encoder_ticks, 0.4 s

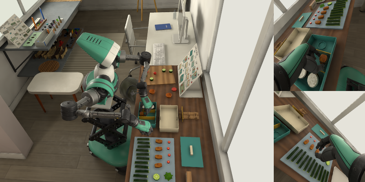R joints 58 125 -49 120 118 -48 -11, 371 -457 1056, 0 0 -100, 98 17 -1, 13, tips 15 33 125, 24 61 125, 6 61 125, -10 40 66, -21 39 59. L joints 86 16 -92 112 61 -61 60, 333 -158 898, -27 -9 -96, -69 71 13, 18, tips 15 -24 124, 16 -70 125, 6 -44 74, -10 -41 65, -21 -40 59. Torso joints 243. Base. Camera 475 -1284 2214, -11 72 -69, 99 9 -7
2703,3470,1487,3416,3391,1497,1927,13,15,33,125,24,61,125,6,61,125,-10,40,66,-21,39,59,3023,2230,1004,3321,2744,1352,2732,18,15,-24,124,16,-70,125,6,-44,74,-10,-41,65,-21,-40,59,243,0,0,2048

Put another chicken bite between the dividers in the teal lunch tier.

2702,3470,1486,3416,3390,1499,1927,13,15,33,125,24,61,125,6,61,125,-10,40,65,-21,39,59,3060,2232,1030,3324,2804,1336,2698,22,15,-21,124,15,-73,125,6,-44,74,-10,-41,65,-21,-39,59,244,0,0,2048
